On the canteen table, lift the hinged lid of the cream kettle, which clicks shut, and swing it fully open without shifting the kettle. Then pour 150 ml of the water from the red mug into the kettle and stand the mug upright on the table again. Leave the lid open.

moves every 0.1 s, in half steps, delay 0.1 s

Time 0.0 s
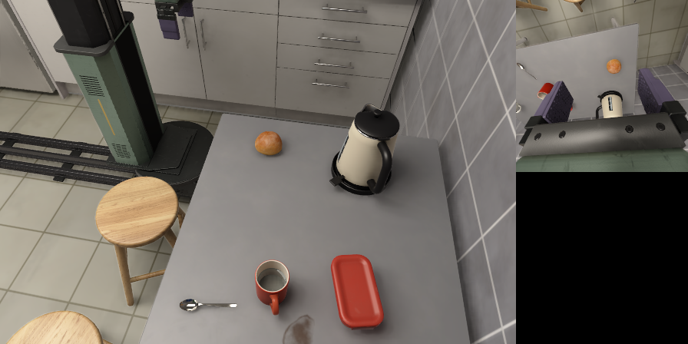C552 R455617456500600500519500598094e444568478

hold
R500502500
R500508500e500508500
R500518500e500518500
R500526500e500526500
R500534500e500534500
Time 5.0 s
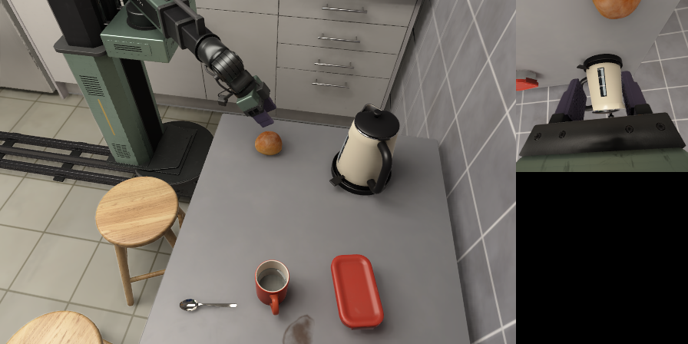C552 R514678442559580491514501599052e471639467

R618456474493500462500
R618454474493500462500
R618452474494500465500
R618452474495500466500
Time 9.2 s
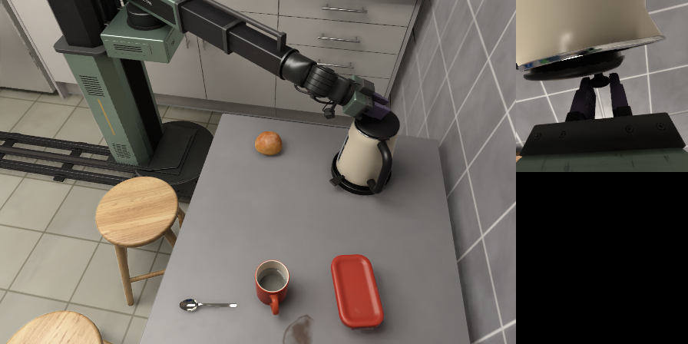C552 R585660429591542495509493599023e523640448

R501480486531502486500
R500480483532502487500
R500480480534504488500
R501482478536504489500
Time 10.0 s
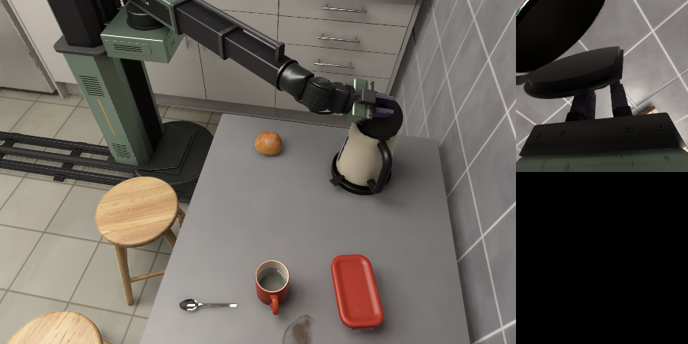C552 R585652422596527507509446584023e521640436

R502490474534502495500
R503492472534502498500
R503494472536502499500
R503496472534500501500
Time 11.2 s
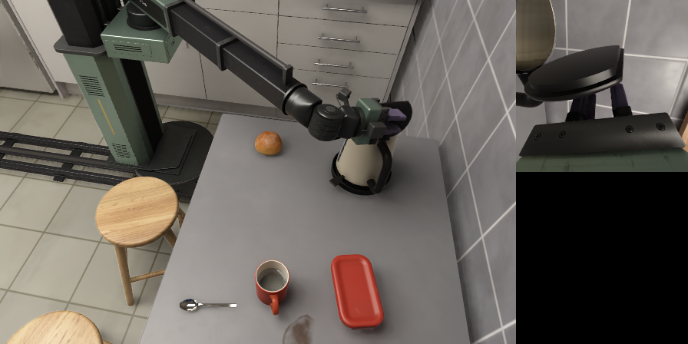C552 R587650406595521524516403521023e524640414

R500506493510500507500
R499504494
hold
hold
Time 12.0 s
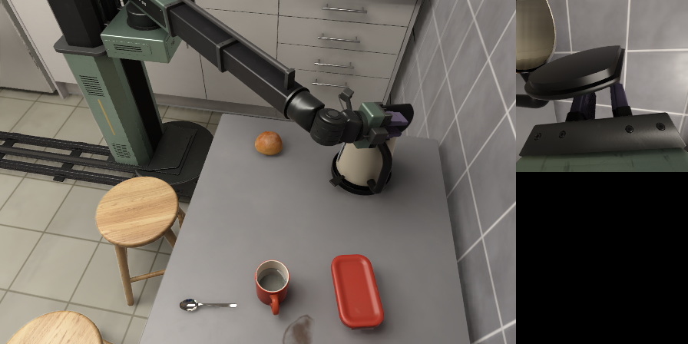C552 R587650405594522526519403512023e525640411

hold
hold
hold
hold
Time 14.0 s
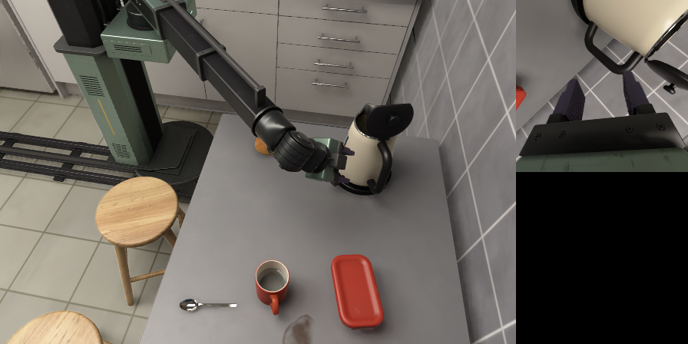C552 R555672389568567529518447583056e508640396

R463548479453468529500
R464542478453468532500
R465536476455468533500
R464528475457468533500
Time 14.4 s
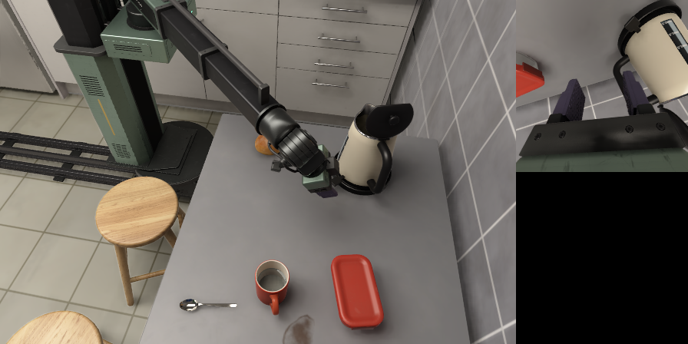C552 R546683384545588514503482598056e510640398

R464520475456468535500
R467512475456466535500
R468504473458466536500
R466498472458468536500
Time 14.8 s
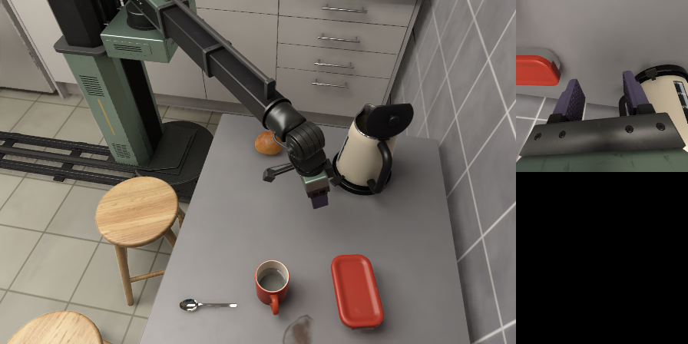C552 R538687378520598492477513597056e514640403

R466490472459468534500
R468482473461466535500
R468474473459466537500
R468468476459466537500
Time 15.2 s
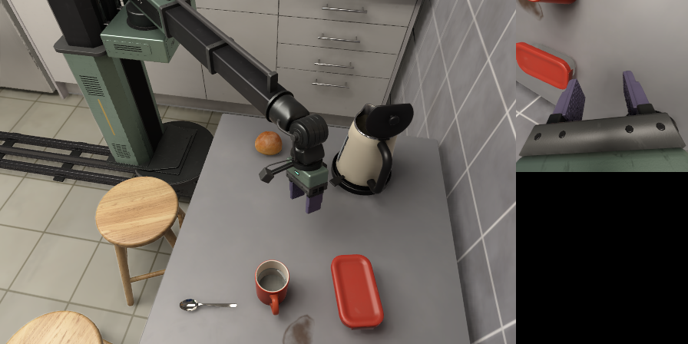C552 R530685372500594465448530580056e515640409

R468462476461466538500
R468456476460468540500
R468450476460468540500
R471444475463466539500
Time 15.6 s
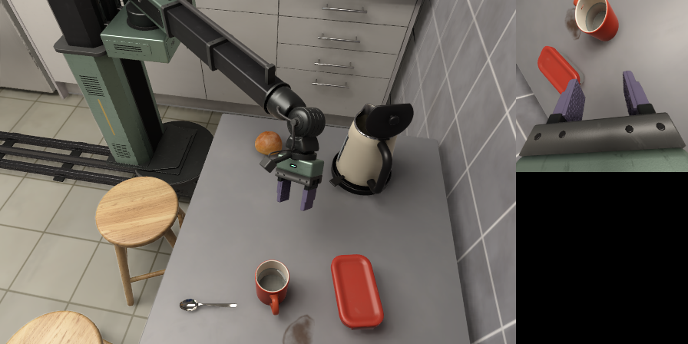C552 R522677366487577437421530553056e513640416

R471440475464466541500
R476444479467470537500
R479452484471474531500
R484462488476480525500
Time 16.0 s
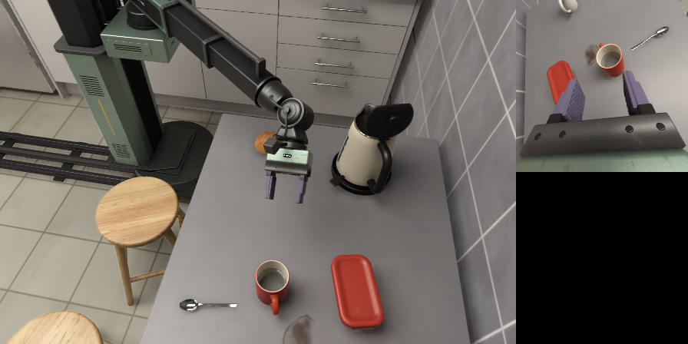C552 R516665361485553417404513525056e508639421

R489470492481484518500
R495482494489490512500
R498492499
hold
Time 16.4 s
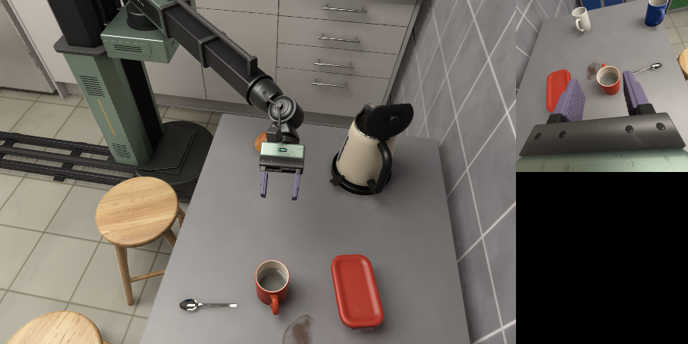C552 R513659359489540409401500512056e504640423

hold
hold
R501500498500500500500
R501508498e500508500
R500520500e500520500
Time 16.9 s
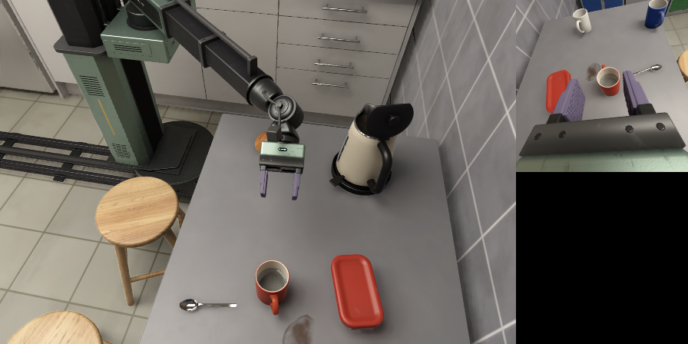C552 R513659359489539409401500512056e504640423

R500532500e499532502
R500540500e500538500
R500548500e498542499
R500556500e498542499
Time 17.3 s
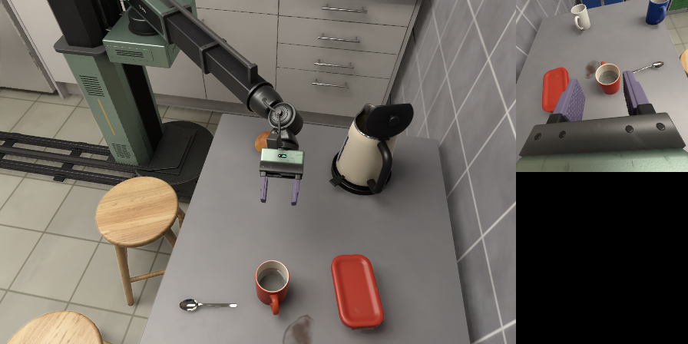C552 R513665358489539409401500512056e504646423

R500554500e498542499
R500552500e498542499
R500548500e500542500
R500550500e500542500
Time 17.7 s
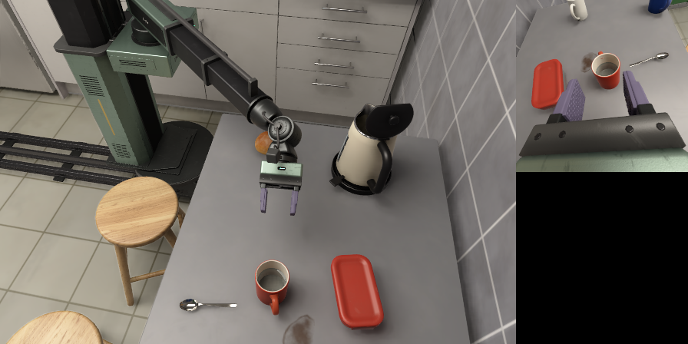C552 R513676359489541409401500512056e504656423

R500550500e500542500
R500550500e500542500
R500548500e500542500
R500548500e499542502
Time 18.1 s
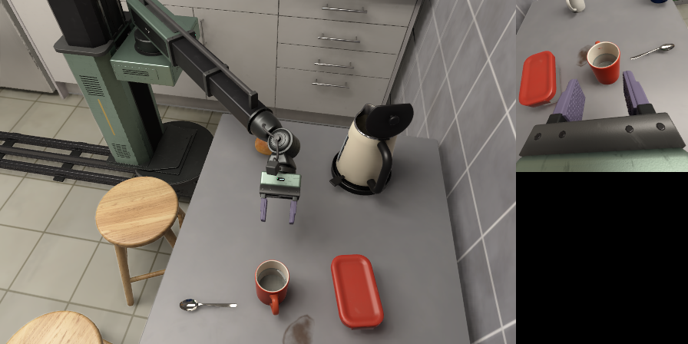C552 R513686358489541409401500512056e504666423

R500550500e500542500
R500548500e500542500
R500548500e499542502
R500550500e500542500
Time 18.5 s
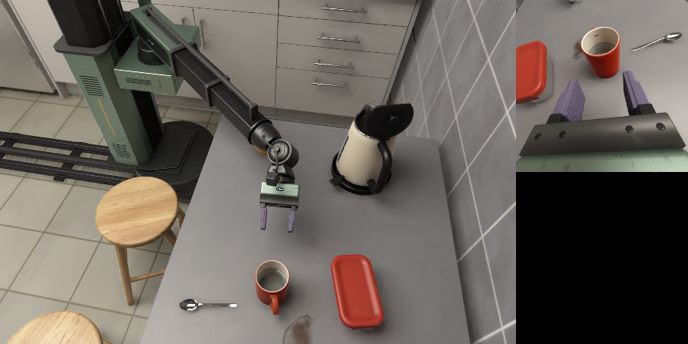C552 R513696358489541409401500512056e504676423

R500552500e500542500
R500550500e500542500
R500548500e499542502
R500542500e499542502
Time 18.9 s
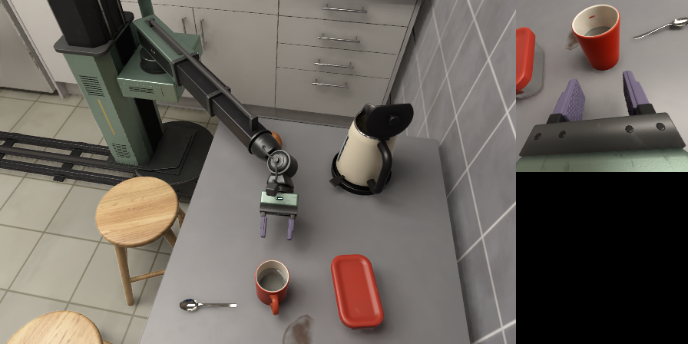C552 R513706358489541409401500512056e504686423

R500534500e499540504
R502522501e500524503
hold
hold
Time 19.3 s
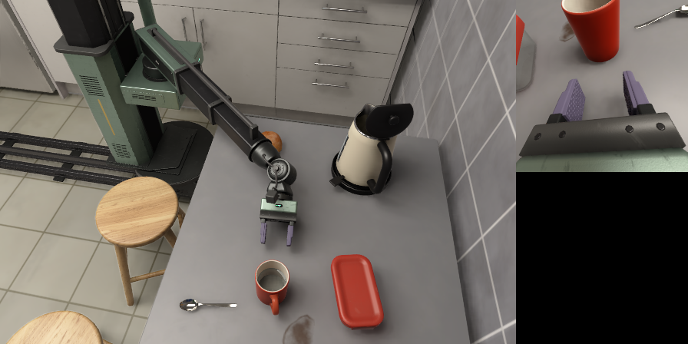C552 R513713358489539409401500512056e504694423

hold
hold
R498498496500500500538
R497498490497498500500
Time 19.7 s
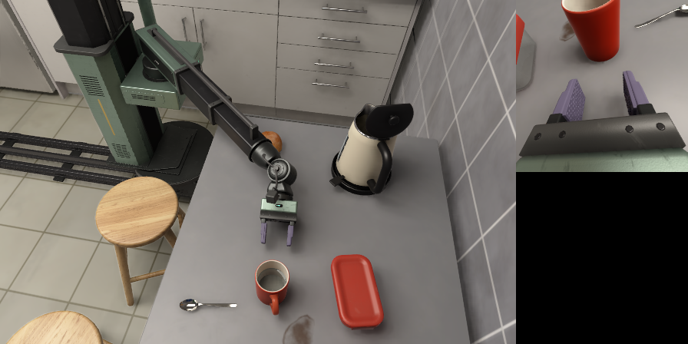C552 R513713358489539409401500512056e504694423

R498496483
R497494478496500499500
R495492471494500501500
R494490465493498502500
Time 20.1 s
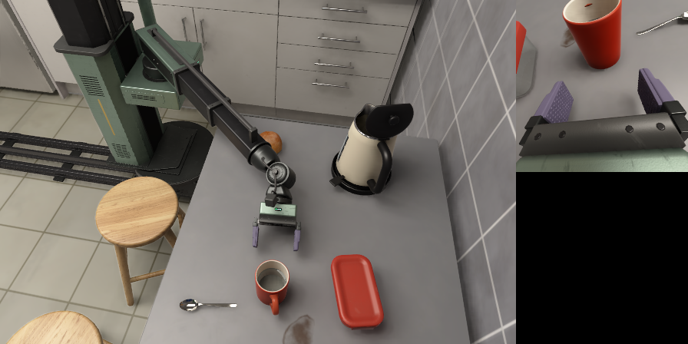C552 R513712354490537408401500511094e503694420

R493488460492498501500
R494488455493498500500
R495492454494498501500
R495494454496498502500
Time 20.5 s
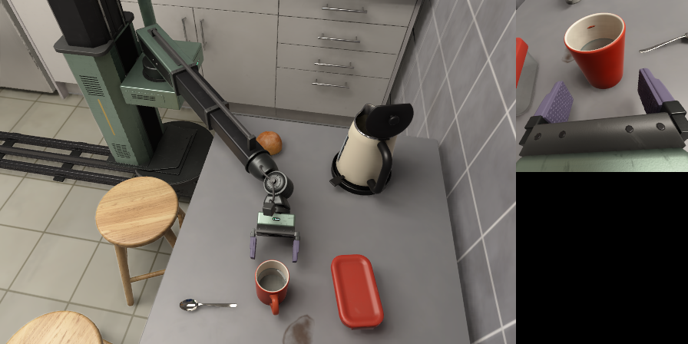C552 R511710345491532406400500510094e502694413

R495496454
R495498454498500499500
R496500459
R497500468
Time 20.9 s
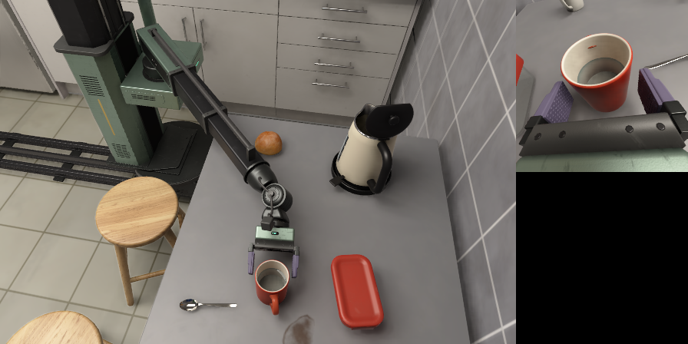C552 R510709334491531405400500509094e501694403

R498500476
R498500483
R497500490
hold
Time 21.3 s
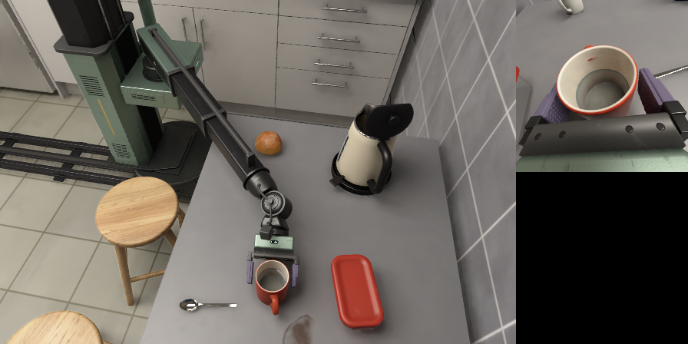C552 R510709330491531405400500509094e501694397

hold
R502500501500500500470
hold
hold
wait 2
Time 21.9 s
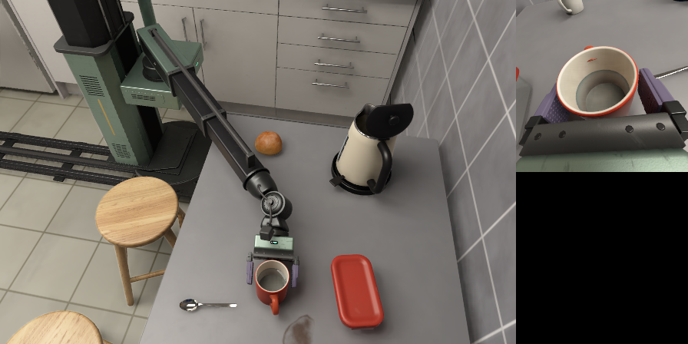C552 R510709329491531405400500509092e501694397

hold
hold
hold
hold
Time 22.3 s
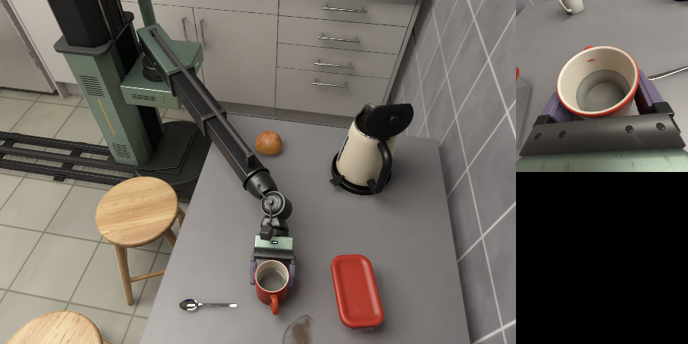C552 R510709330491531405400500509079e501694397

hold
R500498500
R500492500e499492502
R500480500e500480500
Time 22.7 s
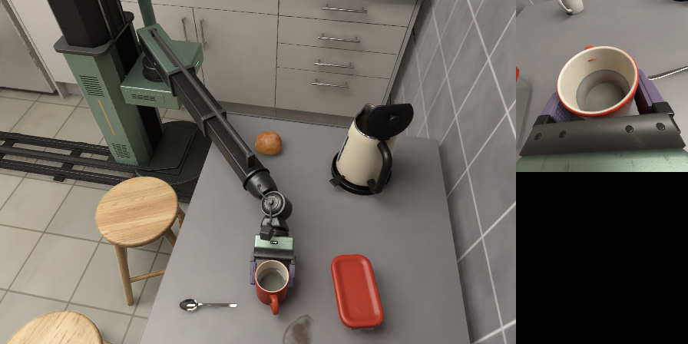C552 R510709329491530405400500509079e501694397

R499468502e499470502
R499460502e499464502
R499452502e499458502
R500444500e500456503
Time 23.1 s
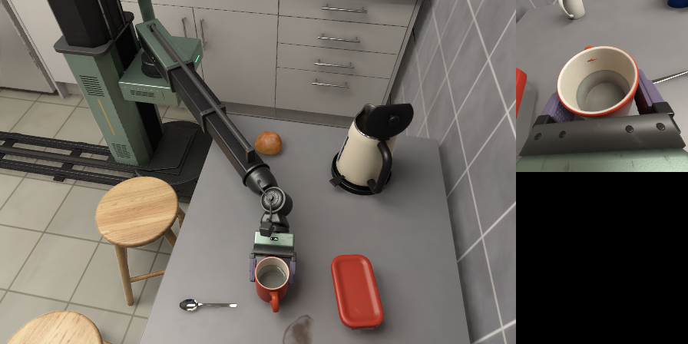C552 R510703329491531405400500509079e501688397

R500440500e500456503
R502444501e500458503
R500448503e500458503
R499448502e499458502
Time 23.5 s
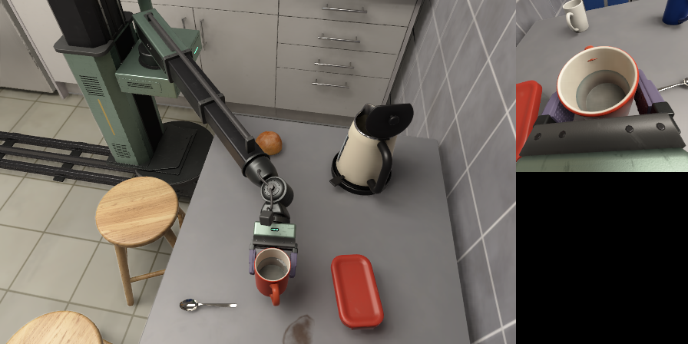C552 R510692329491529405400500509079e501678397

R499448502e499458502
R500448500e500458500
R500448500e500458500
R500448500e500458500
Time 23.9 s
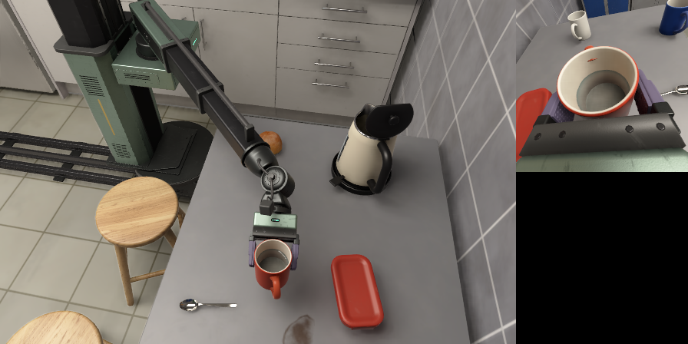C552 R510682330491529405400500509079e501668397

R499448502e499458502
R499450502e499458502
R500448500e499458502
R500448500e500458500
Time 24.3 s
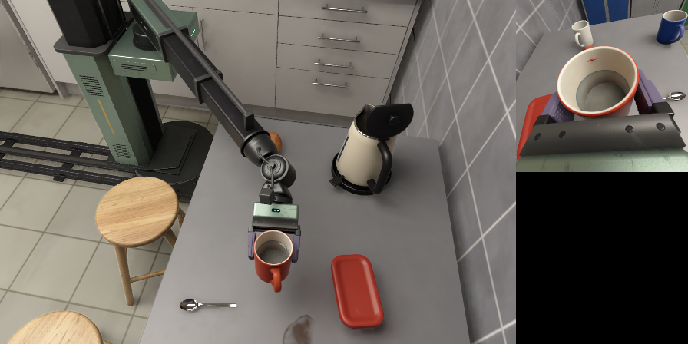C552 R510672330491529405400500509079e501658397

R499448502e499458502
R499448502e499458502
R500448500e500458500
R502448501e500458500
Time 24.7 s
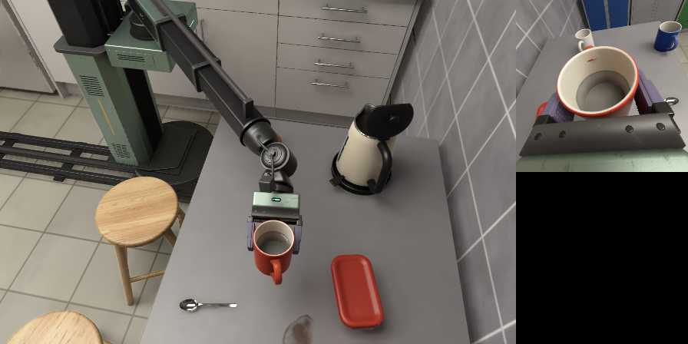C552 R510662329491529405400500509079e501648397

R500448503e500458503
R499450502e499458502
R500458500e498458499
R500468500503500500500e500464497
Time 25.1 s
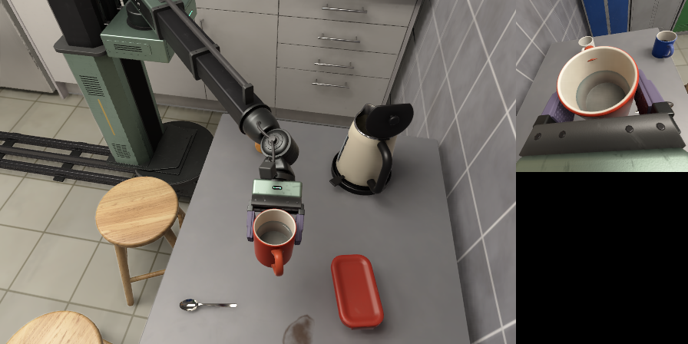C552 R510652330491529405400500509079e501638397

R500478500e500480500
hold
hold
hold
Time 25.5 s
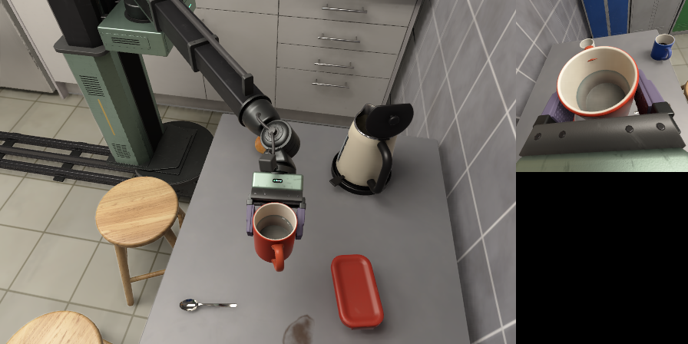C552 R510648329491530405400500509079e501633397

hold
R500498513500498500500
R503498525500496500500
R505498539500494500500
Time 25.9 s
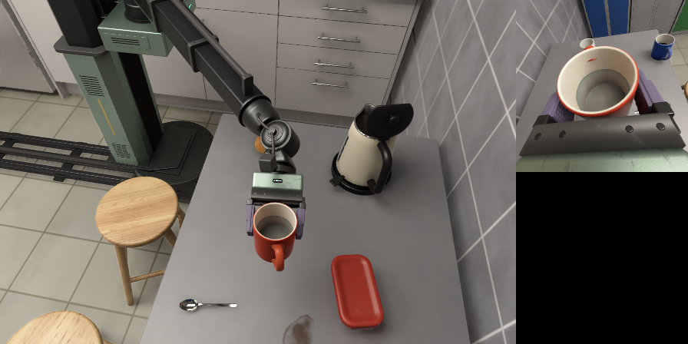C552 R510648330492530405400500509079e501633398

R507498548500494500500
R510498560500492500500
R513498572500488500500
R518496586500484500500
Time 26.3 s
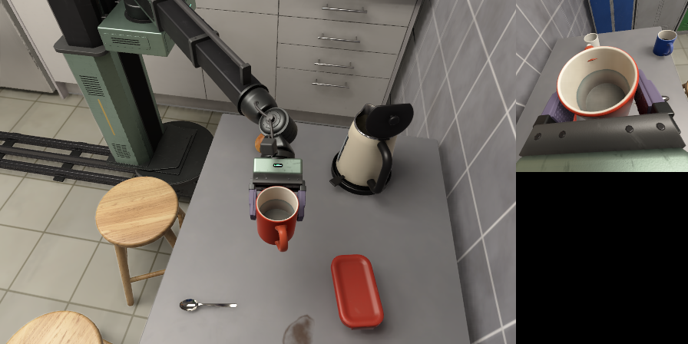C552 R512648341497531405400500503079e500633408

R522498594500482500500
R525498597498480499500
R529500597498480499500
R533500595499480502500
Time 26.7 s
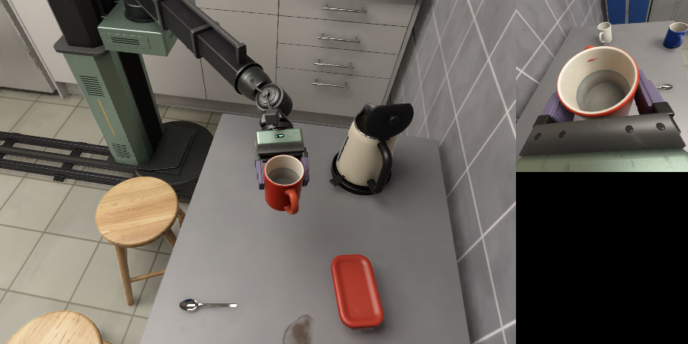C552 R516648361510531405401501490079e497633428

R539498595500478500500
R543498593500476500500
R546498592500476500500
R547498591500476500500
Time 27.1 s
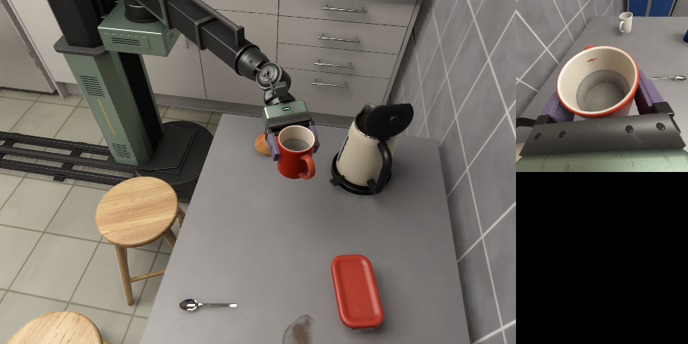C552 R525648382526531408404500473079e496633446

R550498590500476500500
R550498590500478500500
R550498590500478500500
R552498590500476500500
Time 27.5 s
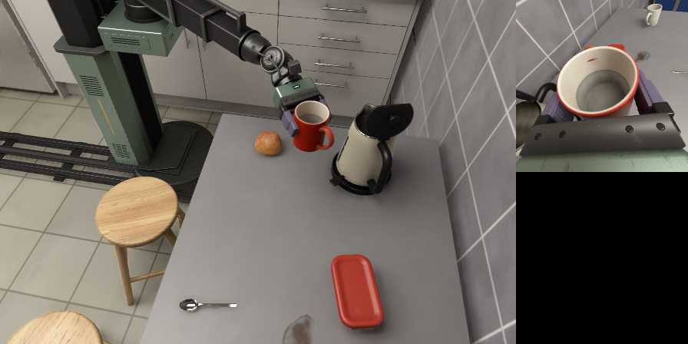C552 R535648402541531414410500457079e498633462

R554498588500476500500
R555498587500478500500
R556498588500478500500
R559498587500478500500
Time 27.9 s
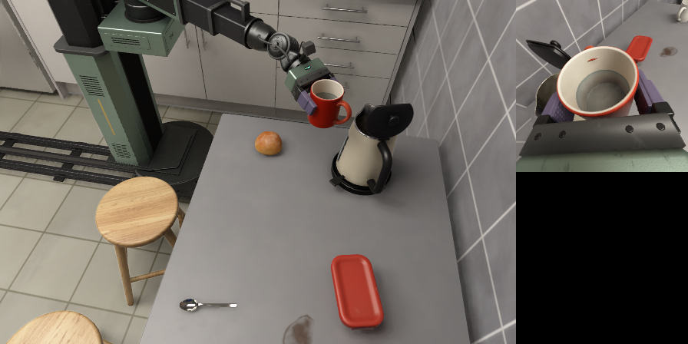C552 R547648422555531422419500442079e501633476

R562498584500478500500
R568500579504478498500
R573502573508480496500
R574508561515484494500
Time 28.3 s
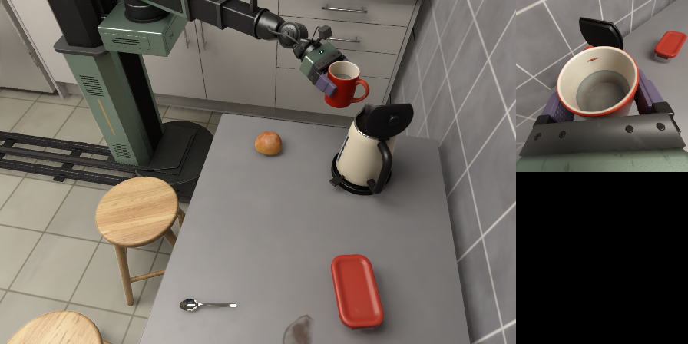C552 R560648441568531433429501429079e507633488

R574512551523488490500
R571512536528492489500
R563512520531496489500
R551512506530500490500
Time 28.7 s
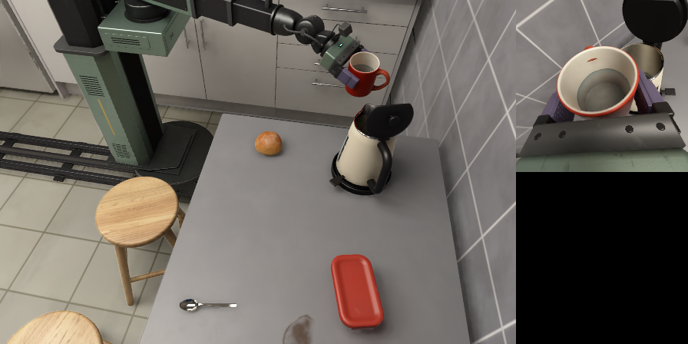C552 R576650453575536445437517425079e518633492

R540508497524502491500
R530506493522502491500
R522504491518502493500
R514502491512502494500
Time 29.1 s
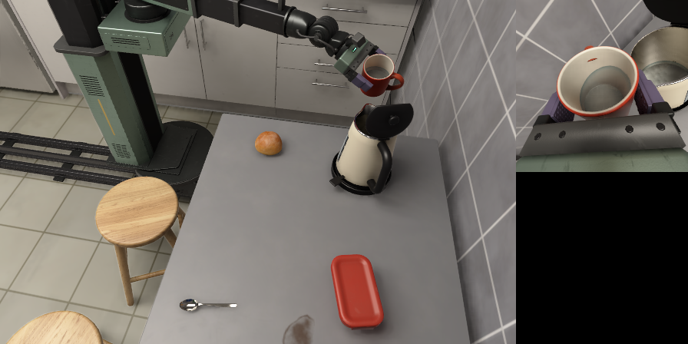C552 R586653453578541452438537430079e526633489

R508500493508502496500
hold
R500498500503500500500
hold
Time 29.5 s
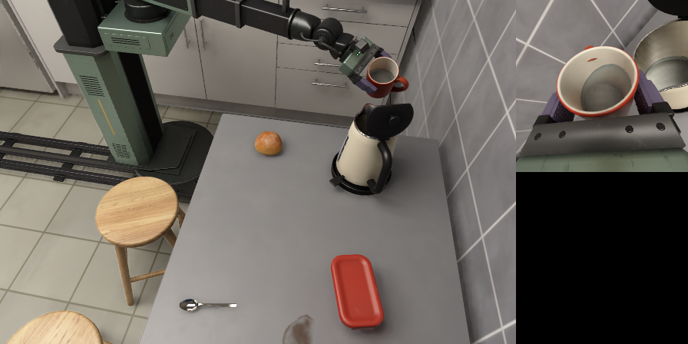C552 R588653451578542454438543434079e528633486

hold
R505502496505502496500
R513502490513504492500
R516504479522506491500
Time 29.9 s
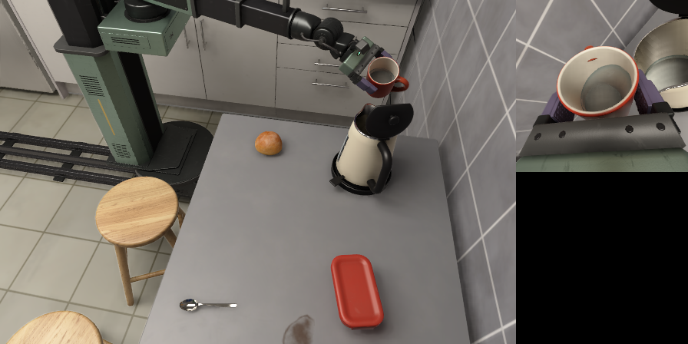C552 R588653451578542455438545435079e528633486

R515502474527506488500
R513502472530508487500
R509502474530508487500
R505498484531504486500
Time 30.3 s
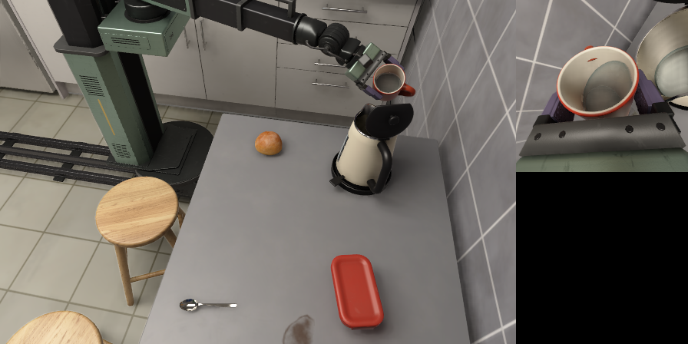C552 R592655446580544459440562449079e532633479

R499496494529502485500
R497496498528500486500
R498496499524500488500
R498496499516500492500
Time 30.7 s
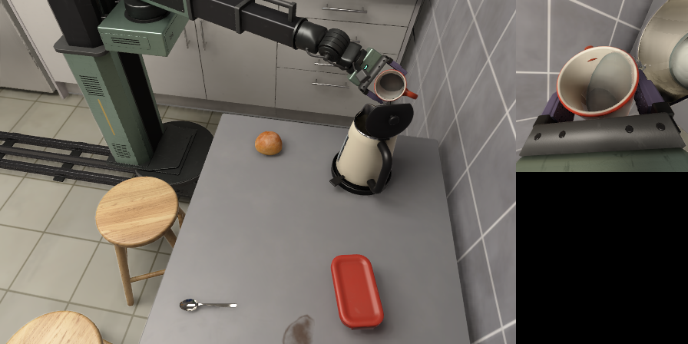C552 R593654444584544468447578466079e531633473

R497496500511500496500
R498496499509500494500
R498496499509500494500
R498498499508500496500
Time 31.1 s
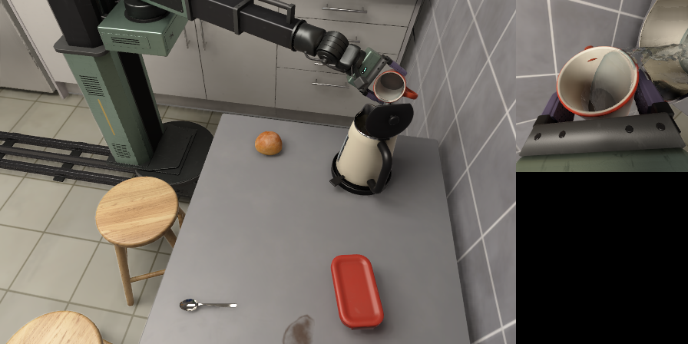C552 R593654443586543472451583475079e530633471

R498496499508500496500
R498496499509500494500
R498496499509500494500
R498496499509500494500
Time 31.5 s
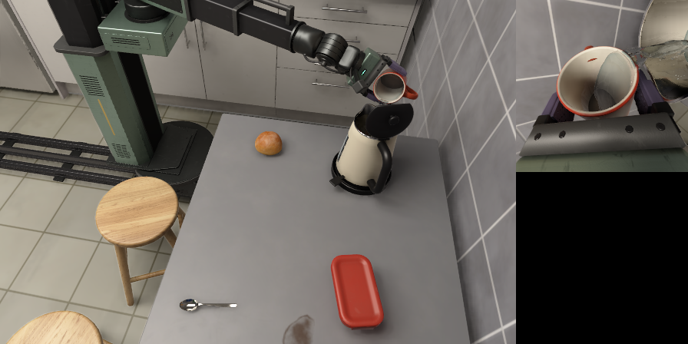C552 R592653443587542475453586481079e529633469

R498496499509500494500
R498496499509500494500
R498494499509500494500
R498494499509500494500
